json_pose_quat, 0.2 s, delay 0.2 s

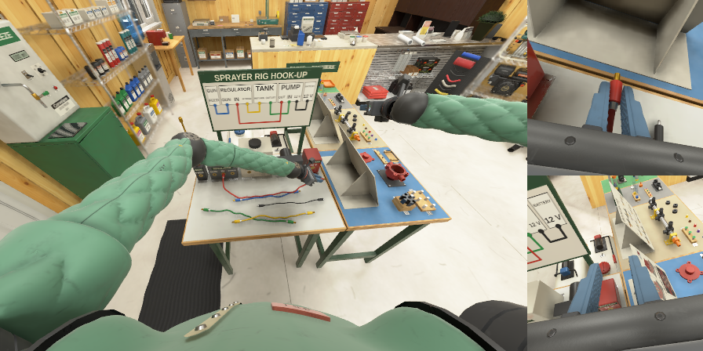R 793 -434 493, 90 1 -44, 0 -100 0, 34. L 777 -337 80, 14 -83 -53, -99 -17 0, 15. Base. Head -1 48. Camera 144 -9 835, 66 -1 -75, -2 -100 0
{"right": {"position": [0.793, -0.434, 0.493], "rotation": [0.003, -0.850, -0.001, -0.527], "gripper": 0.034}, "left": {"position": [0.777, -0.337, 0.080], "rotation": [0.311, 0.668, -0.566, 0.369], "gripper": 0.015}, "base": [0.000, 0.000, 0.000], "head": [-0.023, 0.837]}

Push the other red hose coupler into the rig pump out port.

{"right": {"position": [0.794, -0.435, 0.492]}, "left": {"position": [0.781, -0.298, 0.081], "rotation": [0.253, 0.747, -0.455, 0.413], "gripper": 0.000}}
